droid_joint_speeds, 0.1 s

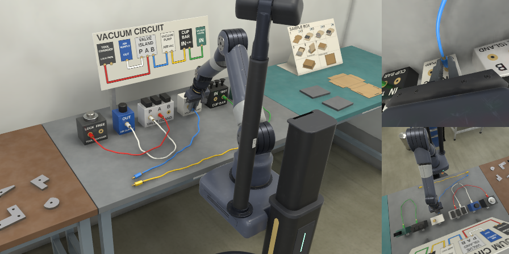R joints 13 47 81 9 32 -20, 618 -109 918, 35 0 -94, 0 100 0, 15. Torso joints 533. Base. Camera -819 902 1867, 70 -49 -52, -56 -83 4

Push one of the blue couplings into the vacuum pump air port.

[-0.02, 0.09, -0.18, -0.03, 0.09, 0.05, 1.00, 0.000, 0.000, 0.000, 0.00]
